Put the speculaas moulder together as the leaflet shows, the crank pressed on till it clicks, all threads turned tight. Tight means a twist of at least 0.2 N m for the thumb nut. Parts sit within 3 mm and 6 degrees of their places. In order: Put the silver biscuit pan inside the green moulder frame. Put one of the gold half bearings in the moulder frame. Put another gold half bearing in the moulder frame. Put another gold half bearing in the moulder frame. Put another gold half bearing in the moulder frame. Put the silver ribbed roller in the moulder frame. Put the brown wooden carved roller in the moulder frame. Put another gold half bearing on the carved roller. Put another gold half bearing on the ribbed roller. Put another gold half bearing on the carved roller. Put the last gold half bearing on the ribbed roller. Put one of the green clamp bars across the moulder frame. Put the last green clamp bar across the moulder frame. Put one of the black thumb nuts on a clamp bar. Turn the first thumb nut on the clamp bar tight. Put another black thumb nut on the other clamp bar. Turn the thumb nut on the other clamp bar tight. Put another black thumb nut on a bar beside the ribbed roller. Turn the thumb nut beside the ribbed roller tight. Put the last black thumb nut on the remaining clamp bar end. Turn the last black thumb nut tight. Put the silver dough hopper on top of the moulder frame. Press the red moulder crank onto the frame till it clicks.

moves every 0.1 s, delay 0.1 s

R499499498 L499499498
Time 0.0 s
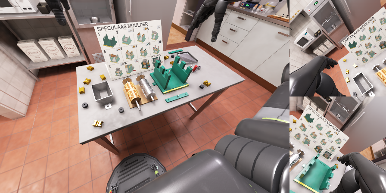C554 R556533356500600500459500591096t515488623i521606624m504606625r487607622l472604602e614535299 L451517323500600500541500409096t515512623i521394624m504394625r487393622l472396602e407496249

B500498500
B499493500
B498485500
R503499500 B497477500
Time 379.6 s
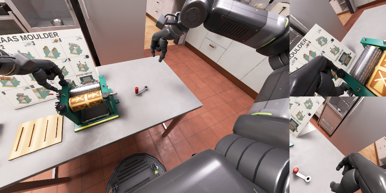C554 R517562357500600499445501583021t515522624i515572625m506544574r490540566l479539559e604525308 L417576317500600500498500400022t514477624i514423626m507457574r490460566l479461559e376523224

L498500524i501508499
L476500517i500502500
L472500497t500499500
L479500479t495493499i500499500
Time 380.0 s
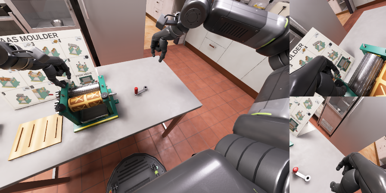C554 R517563357500600499445500583021t515522624i515572625m506544574r490540566l479539559e603525308 L418576324500600499497499400025t520483625i515430625m507457574r490460566l479461559e377522231

L502499474t496492499
L524498482t499498500e502491496
L528498501e508490514
L521499519t501501500i502507500e511493525
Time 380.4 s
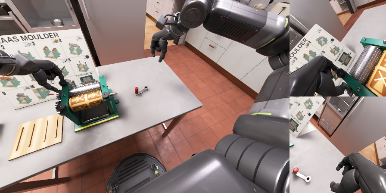C554 R517562357500600499445501583021t515522624i515572625m506544574r490540566l479539559e604525308 L416576317500600500498500400021t514476624i514423626m507457574r490460566l479461559e376523224

L498499524i501508500e507501520
L476499516i500502500e500504504
L472500497500497500500
L480500478501492500500t493494499
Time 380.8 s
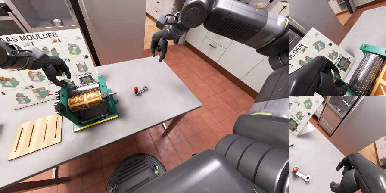C554 R517562357500600499445501583021t515522624i515572625m506544574r490540566l479539559e603525307 L418575324501600499497499400024t522483625i515430626m507457574r490460566l479461559e377522231

L503500475501489500500t494492499i500499500
L525499484500488500500t499498500
L528498504500488500500
L517499522500488500500t501501500i501506499
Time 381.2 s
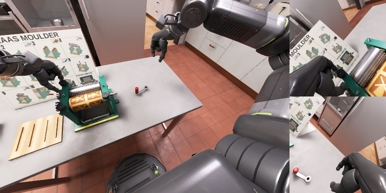C554 R517562357500600499445501583021t515522624i515572625m506544574r490540566l479539559e604525308 L417576317500600500511500401021t514476624i514424626m507457574r490460566l479461559e377521226

L492499522500487501500i501507499
L472500509500487500500i500502500e502498502
L474499489500487500500i500499500
L488499474500488500500t494494499i500499500
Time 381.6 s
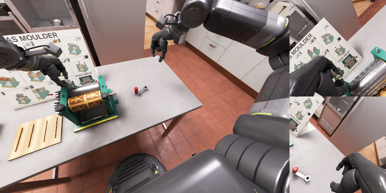C554 R517563357500600499445501583021t515522624i515572625m506544574r490540566l479539559e603525307 L417576323501600500528500404024t521482625i515430625m507457574r490460566l479461559e379519233

L511499478500488500500t494492499
L529499494500488500500t499498500
L524499513500488501500
L507499525500488500500i501505500e518493529
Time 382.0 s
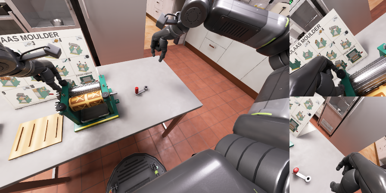C554 R517562357500600500445501583021t515522624i515572625m506544574r490540566l479539559e604525308 L418576317500600500545500410020t514476624i514425626m507457574r490460566l479461559e381516233

L485499518500488500500i501506499e509497514
L471499498500488500500t500501500i500501500
L478499480500488500500
L497500472500487501500t494495499
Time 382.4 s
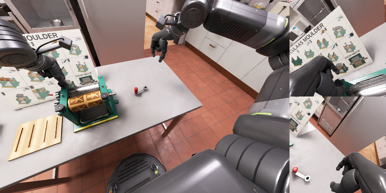C554 R517563357500600499445500583021t515522624i515572625m506544574r490540566l479539559e603525307 L415576323501600500559499419023t521481625i515430625m507457574r490460566l479461559e384514238

L517500483500488500500t495493499
L529499505500488500500t499498500e523489528
L519498521500488500500e525492532
L498499525500488500500e517498523
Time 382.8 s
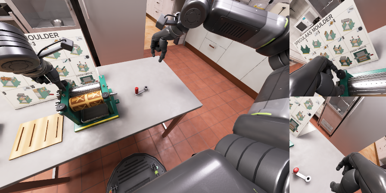C554 R517562357500600500445501583021t515522624i515572625m506544574r490540566l479539559e604525308 L419576318501600500572500431021t514476624i514425626m507457574r490460566l479461559e387512241

L479499510500487500500i501504499
L471499487500488500500i500501500
L478498479500491500500
L485499484
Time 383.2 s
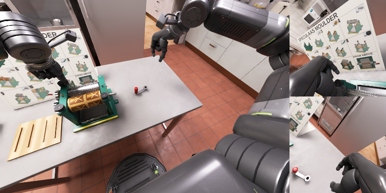C554 R517562357500600499445501583021t515522624i515572625m506544574r490540566l479539559e603525307 L415576322501600500583499444024t520482625i515430625m507457574r490460566l479461559e389511244

Lt493490499
Lt498493499
Lt499495499
hold
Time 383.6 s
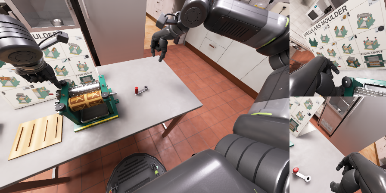C554 R517562357500600499445501583021t515522624i515572625m506544574r490540566l479539559e603525308 L411576319501600500585499448019t513477624i515429626m507457574r490460566l479461559e388512242

hold
Lt502499500
L500499499
Lt503500500
Lt503501500
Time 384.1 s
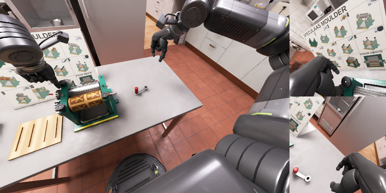C554 R517562357500600499445501583021t515522624i515572625m506544574r490540566l479539559e603525307 L412576319500600500585500448017t513475624i515429626m507457574r490460566l479461559e388512241

hold
Lt504501500
L503499500
L513499502t504502501
L521498504
L517498504
L507499501
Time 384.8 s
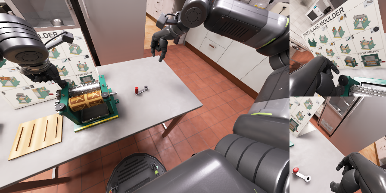C554 R517562357500600500445501583021t515522624i515572625m506544574r490540566l479539559e603525308 L416576320501600500585500447020t515478625i515429626m507457574r490460566l479461559e390511244

Lt499500500
Lt498500500
hold
hold
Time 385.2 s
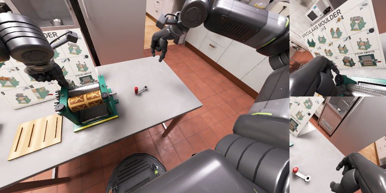C554 R517562357500600499445501583021t515522624i515572625m506544574r490540566l479539559e603525307 L417576320500600500585499448020t516478625i515429626m507457574r490460566l479461559e391511245

hold
L499500499
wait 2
L499499499
hold
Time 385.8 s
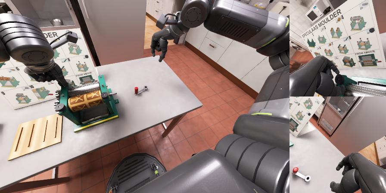C554 R517562357500600499445501583021t515522624i515572625m506544574r490540566l479539559e603525307 L417576320500600500585500448020t515478625i515429626m507457574r490460566l479461559e391511245

Lt500498500i500501500
L499499499t500494500i500506500
L498498499
Lt500494500i500506500
L499498499t499499500i500506500
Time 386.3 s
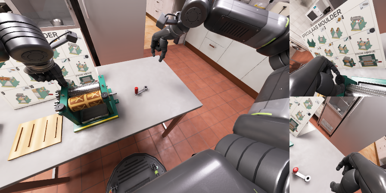C554 R517562357500600499445501583021t515522624i515572625m506544574r490540566l479539559e603525307 L417576320500600500585499447014t516474625i515434626m507457574r490460566l479461559e390511245

Li500506500
Lt501486496i502512496m500500499
L499499499501500500500t503466487i505528487m500500497r500500498l500499498
Lt504460483i507533483r500500497l501500497
Lt504459481i506535481m500500497r500500497l501500497
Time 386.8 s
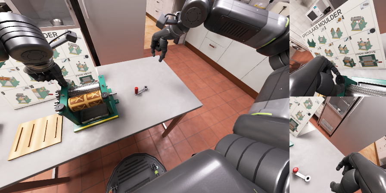C554 R517562357500600499445501583021t515522624i515572625m506544574r490540566l479539559e603525307 L417576320500600500585500448011t516473625i516438625m507457573r490460565l479461559e391511245

Lt505456478i506538478m500500497r500500497l501500497
Lt505454476i508540476m500500497r500500497
Lt506451472i510543472m500500497r500500497l500500498
Lm500500497r500500497l500500498
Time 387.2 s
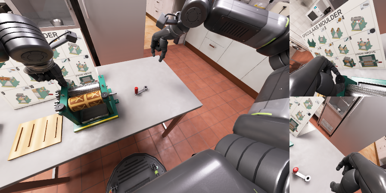C554 R517562357500600499445500583021t515522624i515572625m506544574r490540566l479539559e603525307 L417576320500600500585500448010t516472625i516438625m507457569r490460561l479461555e390511245

Lm500500497l500500498
Lt506453473m500500497r500499498l500499498
L498498500500503500500
L498498500500514500500i510545472m500499498r499499498e493500490
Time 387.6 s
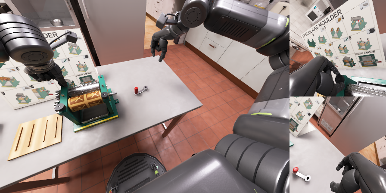C554 R517562357500600499445500583021t515522624i515572625m506544574r490540566l479539559e603525308 L417576320500600500585500448009t516471624i515437625m507457565r491460558l479460553e390511245

L498498500500525500500
L498498500501531500500r500499499l500499499
L498498500501533500500
L498498500501534500500e482512477
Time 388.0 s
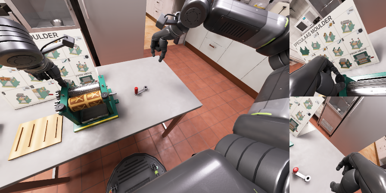C554 R517562357500600499445500583021t515522624i515572625m506544574r490540566l479539559e603525308 L417576320500600500567500426010t518470624i515436625m507456563r490459557l479460552e385513240

L499498500501534500500t503454474i510545471r499498499l500499500
L499498500501534500500
L499498500501533499500
L499498500500533499500
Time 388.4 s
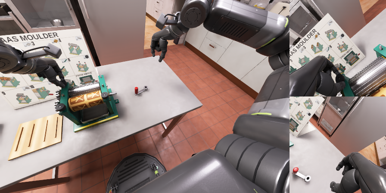C554 R517562357500600499445501583021t515522624i515572625m506544574r490540566l479539559e603525308 L417576320500600500528500404009t519470624i515436625m507456563r490457556l478458551e379518231

L499498500501533500500e491513489
L499497500501534500500t501455474i510546471
L499497500501533500500
L499498500501534499500
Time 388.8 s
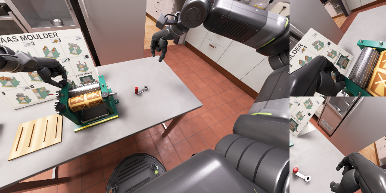C554 R517562357500600499445501583021t515522624i515572625m506544574r490540566l479539559e603525308 L417576320500600499483499401009t520469624i515435625m507456563r490457556l478458551e375524227

L499497500501534499500t499456475
L500497500500534499500
L500497501500533500500t499457476i510548470e503512516
L500497501501533500500
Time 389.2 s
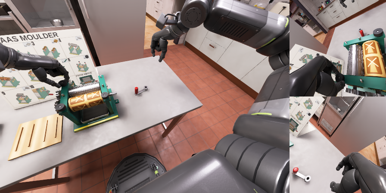C554 R517562357500600499445500583021t515522624i515572625m506544574r490540566l479539559e603525308 L417576320500600499441500419009t519468623i515434625m507456563r490457556l478458551e374532230

L500497500501534500500
L500497500500534500500
L500497500500534500500e513505528
L501497500500534499500t499459477i511550469
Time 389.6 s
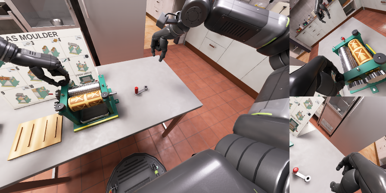C554 R517562357500600499445501583021t515522624i515572625m506544574r490540566l479539559e603525307 L417576320500600500412500453008t519467623i515433625m507456563r490457556l478458551e377536237

L501497500500534500500
L501497499500534500500
L501497499500534500500t498460478i511551468e522498531
L501497499500533500500
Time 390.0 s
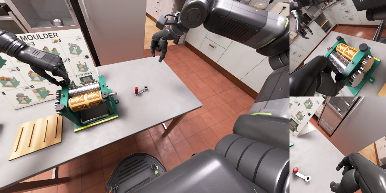C554 R517562357500600499445501583021t515522624i515572625m506544574r490540566l479539559e603525307 L417576320500600499400500497008t519467623i515432625m507456563r490457556l478458551e382538248

L501497500500530500500
L501497500500520500500
L501497500t496461478
hold
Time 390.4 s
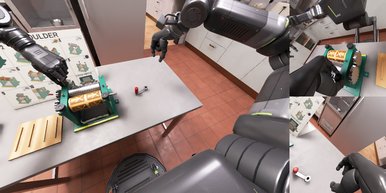C554 R517562357500600499445501583021t515522624i515572625m506544574r490540566l479539559e603525307 L417576320500600499406501535007t519466623i515433625m507456563r490457556l478458551e390538257

hold
Lt498463480i510550470
Lt497481493i505527491
Lt500501500i500500501
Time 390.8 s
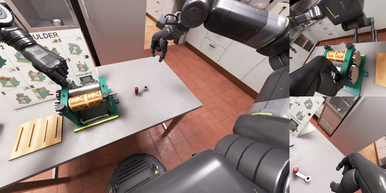C554 R517562357500600499445500583021t515522624i515572625m506544574r490540566l479539559e603525307 L417576320500600499407500536007t519466623i515432625m507456563r490457556l478458551e390538258

Li499499500
Lt499500499i498498499
Lt499500499i499498499
Lt499502500i500497500
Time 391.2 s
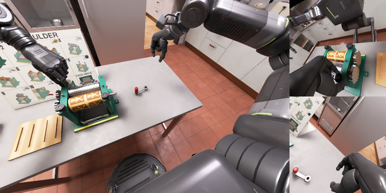C554 R517562357500600499445501583021t515522624i515572625m506544574r490540566l479539559e603525307 L417576320500600499407500536011t520469624i515430625m507456563r490457556l478458551e390538258

Lt498509500i501494500m500501504r500501502l500500502
Lt497510501i501496501m500500506r500502506l501502505
Lt497507500i500499500m499500506r500501504l501503504
Lt498502500i500502500m499500506l501502505
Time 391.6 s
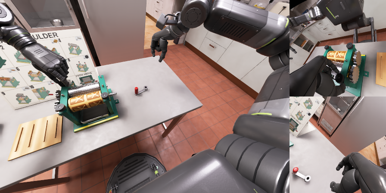C554 R517562357500600499445501583021t515522624i515572625m506544574r490540566l479539559e603525307 L417575320500600499407500536021t518476624i515425625m507456567r490458559l478459553e390537258

Lt499500500i500503500m500501505r501502503l500500503
Lm500500502r501502504l500500503
Lm500500502
L500499498500495500500t499498501i500502500r500499503
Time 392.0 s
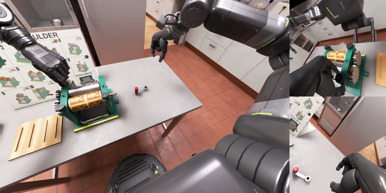C554 R517562357500600499445501583021t515522624i515572625m506544574r490540566l479539559e603525307 L417576320500600499407500536022t516479624i515427625m506457573r491460563l478460558e390537258

L500499498501475500500t500492499i501509498m500500501r499499501
L500500498501454500500t500499500i500501500r499499501e469499461
L499499497500442500500t500501500
L499498497500440499500e471492450
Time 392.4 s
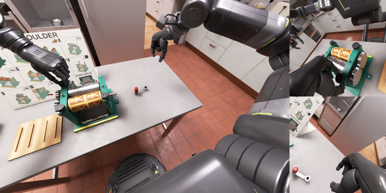C554 R517563357500600499445501583021t515522624i515572625m506544574r490540566l479539559e603525307 L417576320499600499400499506015t515474624i516432625m506457574r490460566l478461559e384538250

L500498499501441499500
L501498500501443500500e486479460
L501498499501447500500
L501498499502453499500e500471478
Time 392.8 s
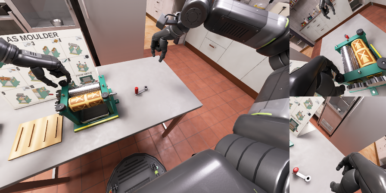C554 R517562357500600499445501583021t515522624i515572625m506544574r490540566l479539559e604525308 L417576320499600498427499432019t515477624i515429625m506457574r490460566l478461559e375532233

L501499499502455499500
L501498499501455500500
L501499499500456500500
L500498500501466500500
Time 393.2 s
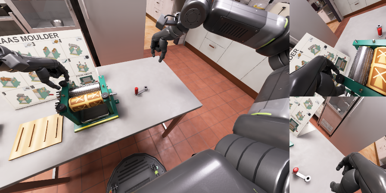C554 R517563357500600499445501583021t515522624i515572625m506544574r490540566l479539559e603525308 L417576320500600500482500402019t515477624i515429625m506457574r490460566l478461559e376522227

L500498500501482500500
hold
hold
hold
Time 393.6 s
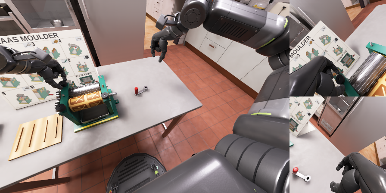C554 R517563357500600499445501583021t515522624i515572625m506544574r490540566l479539559e603525308 L417576321500600501513501401019t515477624i515429625m506457574r490460566l478461559e379517228

hold
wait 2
L501500498
hold
hold
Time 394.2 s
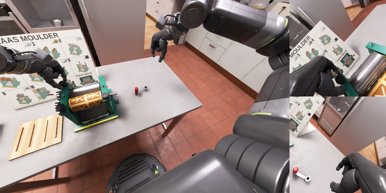C554 R517563357500600499445501583021t515522624i515572625m506544574r490540566l479539559e603525308 L417576320500600501513501401019t515477624i515429625m506457574r490460566l478461559e379517228

hold
L499498500499500500500t500497500i500504500
L499498501t500495500i500505500
Li500505500
Lt500496500i500505500
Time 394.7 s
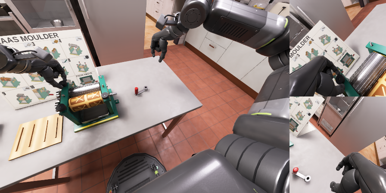C554 R517563357500600499445501583021t515522624i515572625m506544574r490540566l479539559e603525308 L417576321500600500513499401015t515474624i515433626m506457574r490460566l478461559e379517229

Lt500501500i500505500
Li500506500
Lt501489497i501510497
Lt503469489i505527488m500500497r500500498l501500498
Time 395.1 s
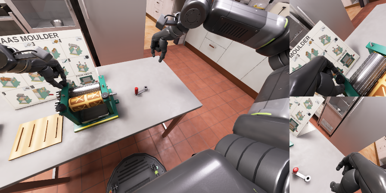C554 R517563357500600499445501583021t515522624i515572625m506544574r490540566l479539559e603525308 L417576321500600500513500401014t515475625i515437626m506457574r490460566l478461559e379517229

Lt506454477i509540476r500500497
Lt507451473i510543472m500500497l501500497
Lm500500497r500500497
Li510544472m500500497r500500497l501500498
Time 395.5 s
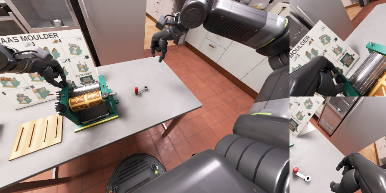C554 R517563357500600499445501583021t515522624i515572625m506544574r490540566l479539559e603525308 L417576321500600500513500401010t515471624i515437625m506456571r490460563l479461556e379517229

Lt506453474i510545471m500500497l500500498
Lm500500497r500500497l500500498
hold
L499499500500504500500t506454474m500500497r500499497l500499498
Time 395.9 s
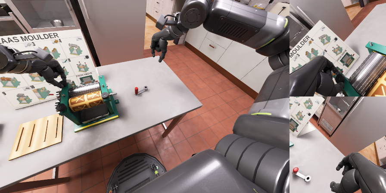C554 R517563357500600499445500583021t515522624i515572625m506544574r490540566l479539559e603525308 L417576321500600500513500401009t515470624i515437625m507456567r490460560l479460554e379517229

L499499500500510500500
L499498500500514500500
L500498500500515500500m500499498r500499499l500499499e497505497
L500499500500516500500
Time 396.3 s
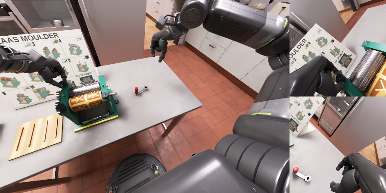C554 R517563357500600499445501583021t515522624i515572625m506544574r490540566l479539559e603525308 L417576321500600499500499400009t518470624i515436625m507456564r490459557l478459552e378519228

L501498500501516500500
L501498500501517500500t501455475r500499499l500499499
L501498500500517500500
L502498501500517499500
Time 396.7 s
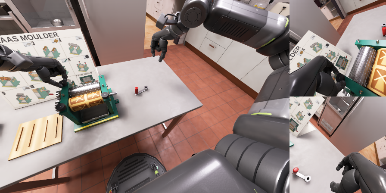C554 R517562357500600499445501583021t515522624i515572625m506544574r490540566l479539559e603525308 L417576320500600499478499402009t522469624i515436625m507455563r490458556l478458551e376522227

L502499501500516499500t497457476i511547470r499499499
L502498500501514500500
L502498500500511500500
L503498500500508500500e501501504
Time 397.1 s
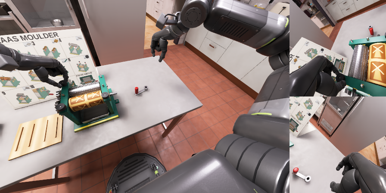C554 R517562357500600499445501583021t515522624i515572625m506544574r490540566l479539559e603525308 L417576320500600500460499408008t522469624i515435625m507455563r489457556l478458551e375525228

L503498500500506500500t495457476
L502498500501506500500i510548470
L502498500500506499500
L502498500500506499500
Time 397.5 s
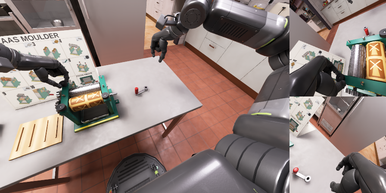C554 R517563357500600500445500583021t515522624i515572625m506544574r490540566l479539559e603525308 L417576321500600500453499412008t522468624i515435625m507455563r489457556l478458551e375527228

L502498500500507500500t494457476i510549469
L502498500500507500500
L503498500500506500500
L503498500500506500500
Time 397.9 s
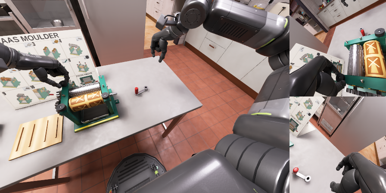C554 R517563357500600499445501583021t515522624i515572625m506544574r490540566l479539559e603525308 L417576321500600499447499415008t522468623i515435625m507455563r489457556l478458551e375528229

L500499499500499500500
Lt492458476i510549468
L501499499500499500500
hold
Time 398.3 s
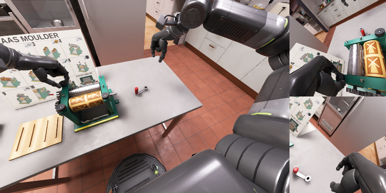C554 R517563357500600499445500583021t515522624i515572625m506544574r490540566l479539559e603525308 L416576320500600499448499415008t521467623i515434625m507455563r489457556l478458551e375528229

hold
Lt497467485i508541479
Lt496488497i503515496
Lt500501500i500499500
L501499499i500498500
Lt499500499i500497500
